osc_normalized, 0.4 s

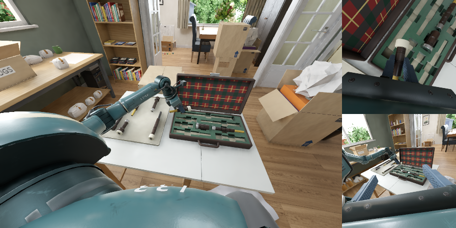R 296 -319 341, 50 86 -7, 86 -50 5, 110. L 578 244 99, 35 -37 -86, -73 -68 0, 21. Base. Head 30 43. Camera 101 41 540, 63 37 -68, 50 -86 0

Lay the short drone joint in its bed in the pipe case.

[0.000, 0.000, 0.000, 0.000, 0.000, 0.000, -1.00, 0.030, -0.214, -0.118, 0.020, 0.011, -0.434, 0.72, 0.000, 0.000, 0.000, 0.000, 0.000]
